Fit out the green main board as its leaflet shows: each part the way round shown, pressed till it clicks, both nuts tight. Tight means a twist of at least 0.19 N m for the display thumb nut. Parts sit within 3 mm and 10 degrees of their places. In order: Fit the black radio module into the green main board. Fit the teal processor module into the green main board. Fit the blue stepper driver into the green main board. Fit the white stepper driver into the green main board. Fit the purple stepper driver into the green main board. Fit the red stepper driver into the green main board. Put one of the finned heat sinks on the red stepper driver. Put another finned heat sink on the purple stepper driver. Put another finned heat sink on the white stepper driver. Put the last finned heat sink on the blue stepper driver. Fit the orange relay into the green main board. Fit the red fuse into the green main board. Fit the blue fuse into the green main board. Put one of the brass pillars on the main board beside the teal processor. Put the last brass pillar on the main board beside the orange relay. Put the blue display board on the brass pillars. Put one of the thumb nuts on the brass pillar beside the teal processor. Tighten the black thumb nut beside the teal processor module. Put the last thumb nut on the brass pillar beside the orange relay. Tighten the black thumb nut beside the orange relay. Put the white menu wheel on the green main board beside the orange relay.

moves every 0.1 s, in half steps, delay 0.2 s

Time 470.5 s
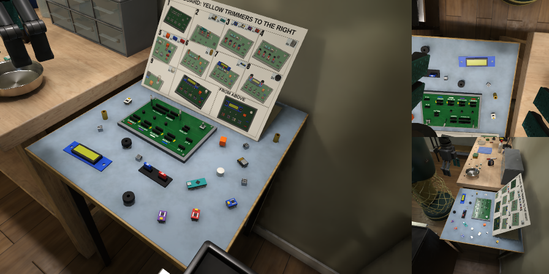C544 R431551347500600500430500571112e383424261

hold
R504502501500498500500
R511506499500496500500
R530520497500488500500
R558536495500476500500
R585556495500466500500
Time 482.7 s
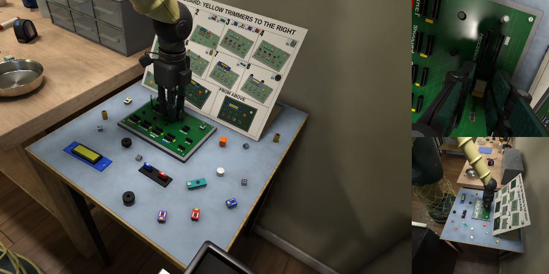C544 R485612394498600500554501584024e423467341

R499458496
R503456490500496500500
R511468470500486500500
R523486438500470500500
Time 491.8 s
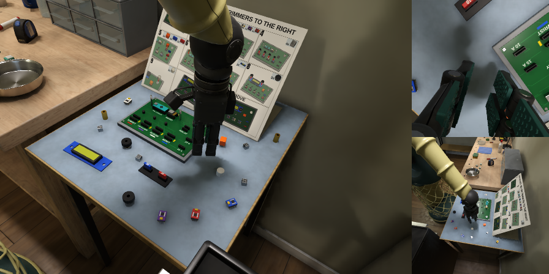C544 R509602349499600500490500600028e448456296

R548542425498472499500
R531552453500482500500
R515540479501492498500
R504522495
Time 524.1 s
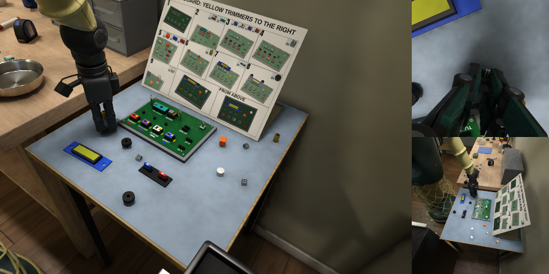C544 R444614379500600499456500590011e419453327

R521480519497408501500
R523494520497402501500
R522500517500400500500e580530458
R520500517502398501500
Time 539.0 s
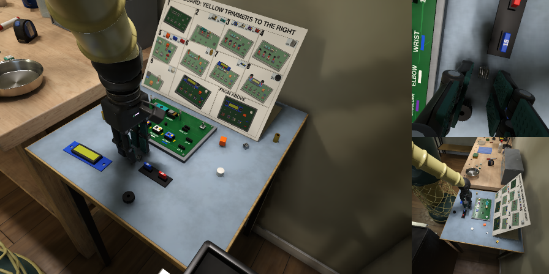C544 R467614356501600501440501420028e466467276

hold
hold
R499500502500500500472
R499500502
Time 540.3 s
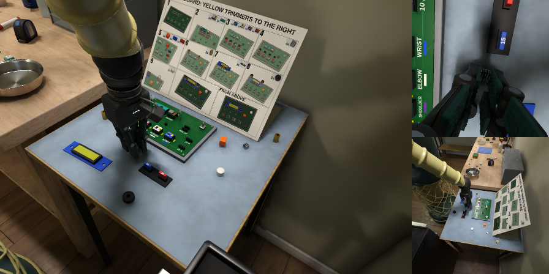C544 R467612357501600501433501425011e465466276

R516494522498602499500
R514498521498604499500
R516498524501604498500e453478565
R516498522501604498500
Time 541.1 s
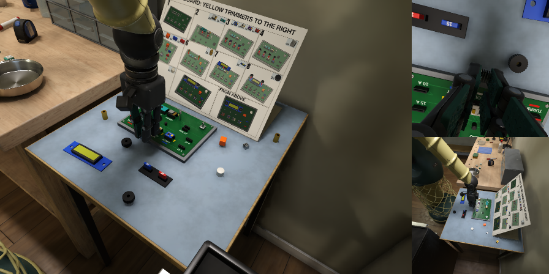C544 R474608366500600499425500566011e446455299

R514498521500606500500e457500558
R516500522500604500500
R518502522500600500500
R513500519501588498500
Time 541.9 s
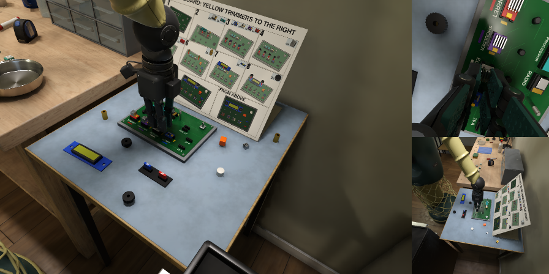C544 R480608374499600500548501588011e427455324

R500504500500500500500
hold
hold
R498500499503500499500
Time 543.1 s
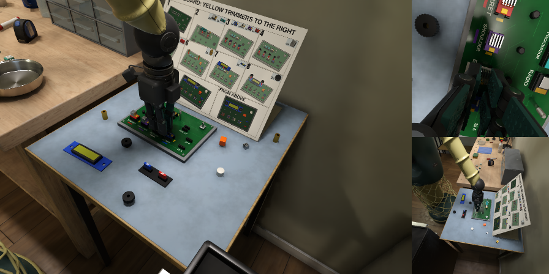C544 R480611375499600501554500584011e427457326

hold
R500500500
hold
hold
R500500500500500500514
R500500500500500500507
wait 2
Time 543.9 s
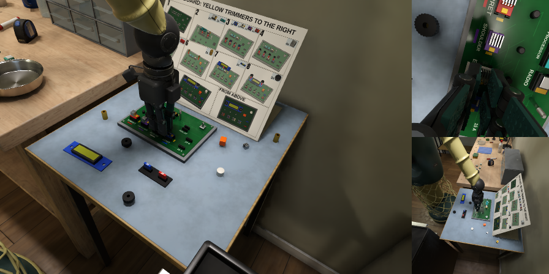C544 R480611375499600501554500584011e427457326

R500488500
R500472500
R511468499500494500500
R528478496500482500500
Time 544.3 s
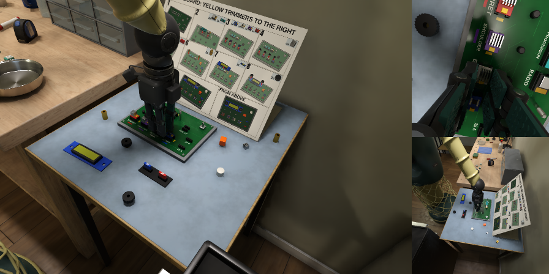C544 R480610375499600501554500584018e427457326

R561490494500464500500
R593498489498446499500e584528451
R615500485498432499508e602540441
R626502485500426500500
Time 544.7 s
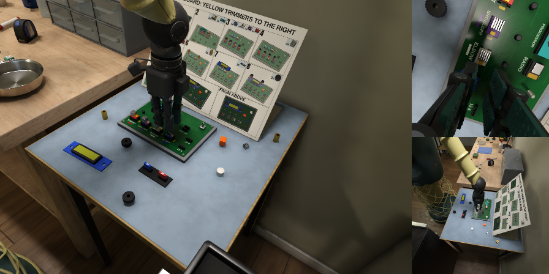C544 R487605374499600501541500591018e431456321

R626502487500426500500
R623500488500426500500
R611508486500434500500
R589526490501448498500
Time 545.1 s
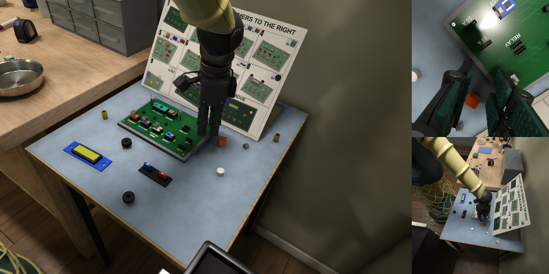C544 R510605371499600500497500600026e453466308

R556536494501466498500
R525532501501484498500
R504520501
R497508501
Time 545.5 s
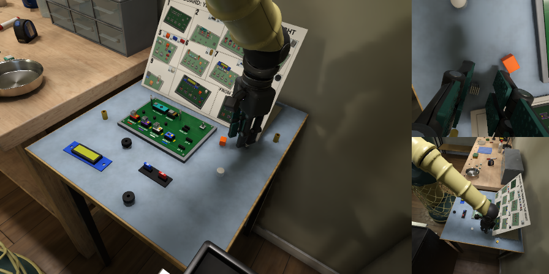C544 R532609368499600499454500589026e467479300

hold
hold
hold
hold
R497498501
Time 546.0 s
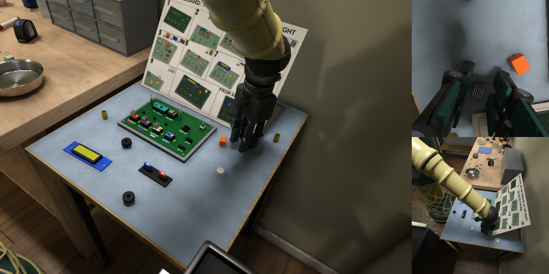C544 R534613368499600500451500587026e468481301

R497498501
R497498501
hold
hold
R500504500
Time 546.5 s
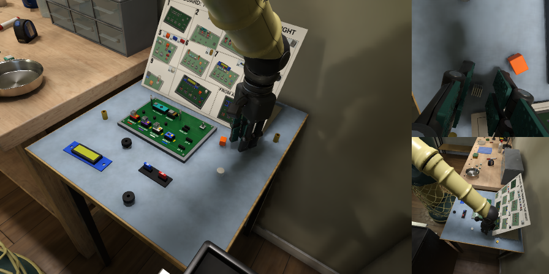C544 R533612369499600500451500587026e468481301

R500508500
R500516500500498500500
R499522502
R499518502
R500512500
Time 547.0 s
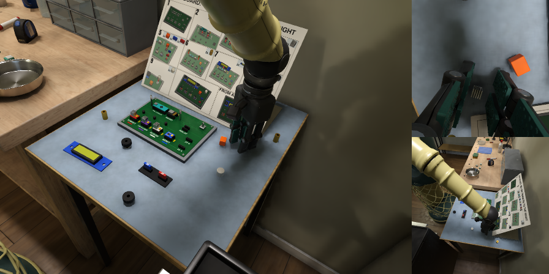C544 R533614369499600500451500587026e468482301

hold
hold
R497498501500500500474
hold
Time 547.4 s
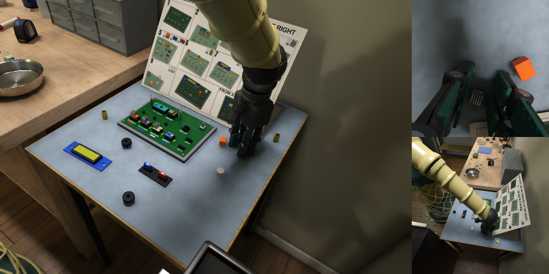C544 R533617369499600500450500587026e469483302

hold
R500500500
hold
hold
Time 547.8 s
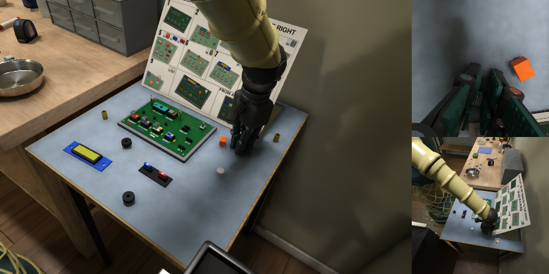C544 R533617369499600500450500587011e469483302

hold
R500476500
R496454501500496500500
R481448500500478500500
R465460500498456499500e493472469
R446480500498428499500
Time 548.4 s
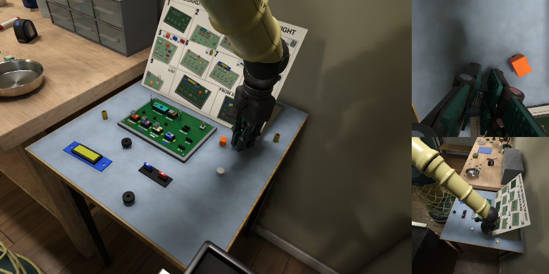C544 R533613369499600500449500586011e468481301

R430494502500408500500
R420498502499398502500
R418498502499394502500
R420500502499394502500e515498450
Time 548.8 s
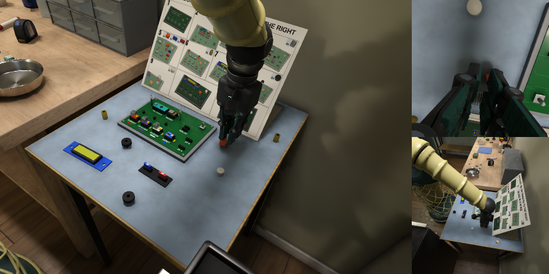C544 R524608369501600499419501559011e467475293

R420500500499394502500e518504449
R420500500499394502500
R422500501501398503500
R432498502501412503500
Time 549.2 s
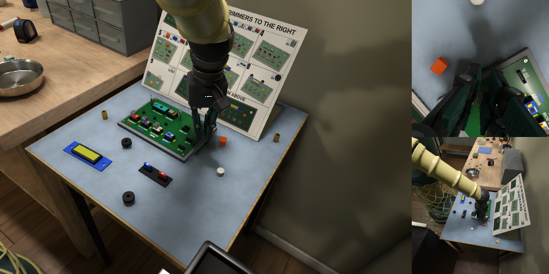C544 R505607369501600499403501474011e469474284

R446500500500428500500
R469506499500458500500
R487510500499484502500e510512495
R497508501499496502500e509512499
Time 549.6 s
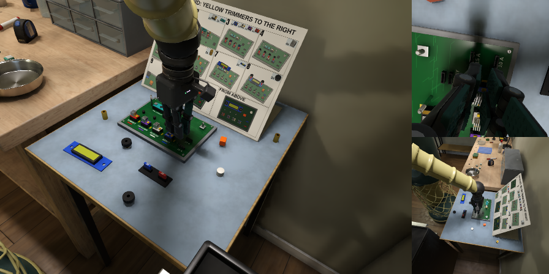C544 R491607369501600501440501420011e471475277

R500504500e504504499
hold
hold
R500502500
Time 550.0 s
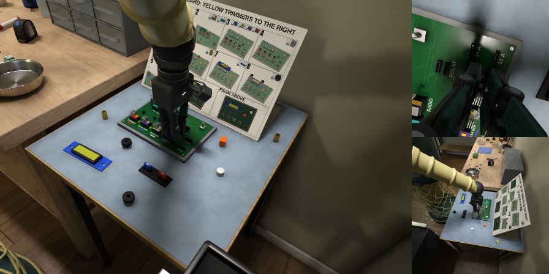C544 R489609370500600501446501416011e472476277

hold
R500502500
R498504499
R498506499
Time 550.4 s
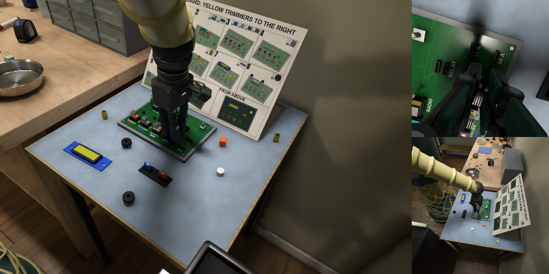C544 R489609369500600501446501416011e472476277

R500506500
R500504500
R500504500
hold
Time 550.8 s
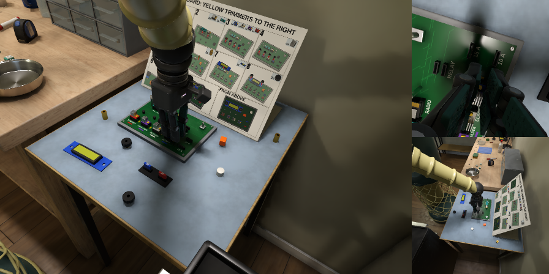C544 R489610369500600501446501416011e473477277

hold
R497500501
R497498501
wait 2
R497498501500500500514
R497498501500500500507
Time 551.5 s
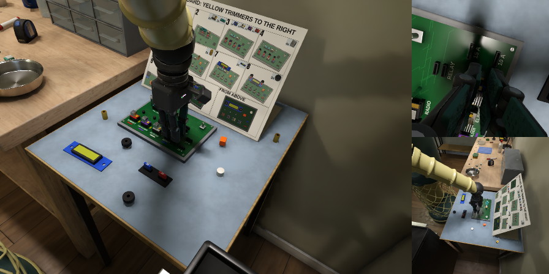C544 R489610369501600500446501416011e473477277

hold
hold
R500490500
R500472500
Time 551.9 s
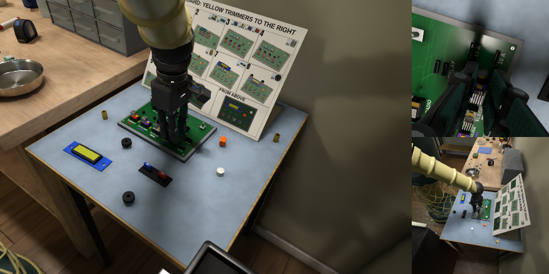C544 R489610370501600500446501416018e472476278

R510468501500512500500
R529482503500532500500
R553496506500558500500e495500515
R577500507500584500500e496504528
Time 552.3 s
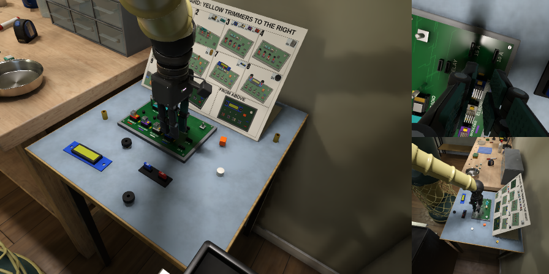C544 R489606369501600501445501416018e471474276

R590500507500600500509e493502537
R594498508500606500500e492504546
R586502508501596498500e492508546
R572506505499580497500e493510542
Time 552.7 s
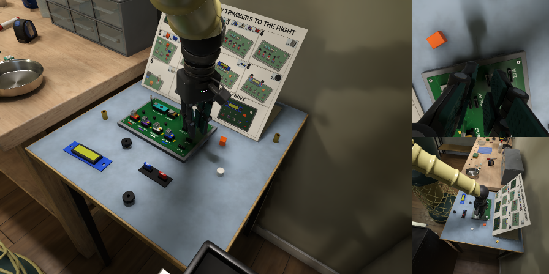C544 R505605370500600500408500462023e470475282

R549514503499556497500
R524522503501528498500
R506522502
R498512499500502500500
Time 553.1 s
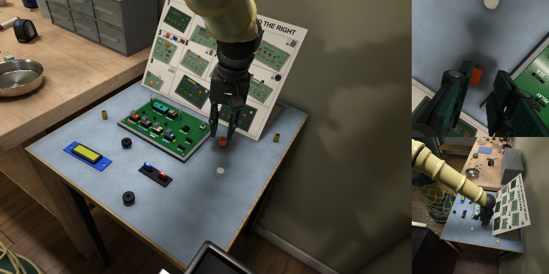C544 R519606372500600499401500517027e470477290

R498502499
hold
hold
R500502500
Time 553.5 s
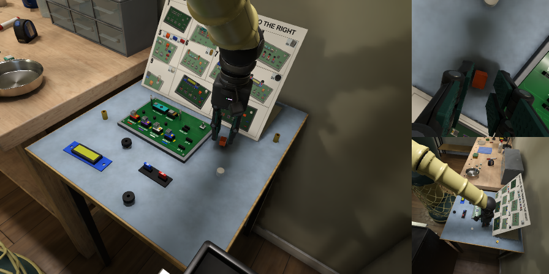C544 R521610372500600500403500525027e470479292

R500508500
R500520500
R500526500
R500522500
R500512500
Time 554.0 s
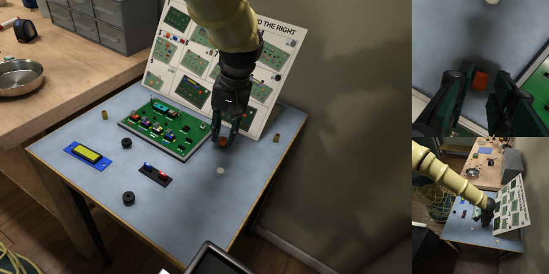C544 R521612372500600500403500525027e471480292

R498504499
hold
hold
R500500500500502500479
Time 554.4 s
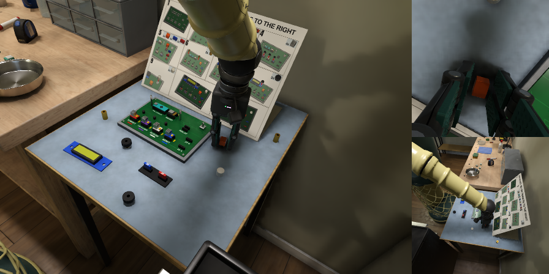C544 R521615372500600500403500525027e471482293

hold
hold
hold
hold
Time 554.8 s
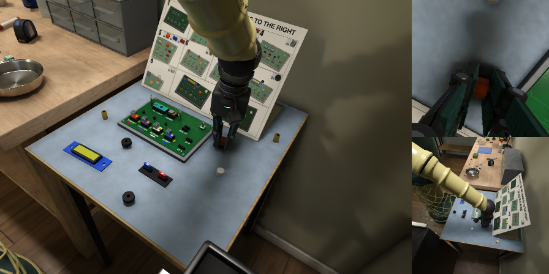C544 R521615372500600500403500526015e471482293

hold
R497480501500502500500
R495460503500508500500
R486450506501528498500
R474458509498552499500
R462474513498574499500e455460538
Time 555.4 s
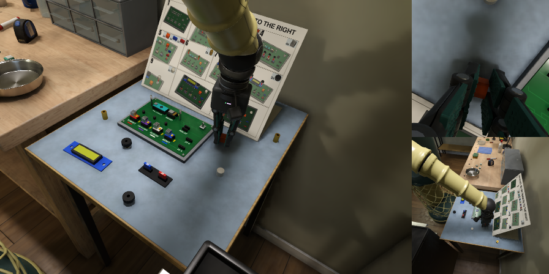C544 R521612372500600500404500528015e470479293

R458492514500588500500
R456500514500596500500
R455498516499596502500
R454498515499596502500
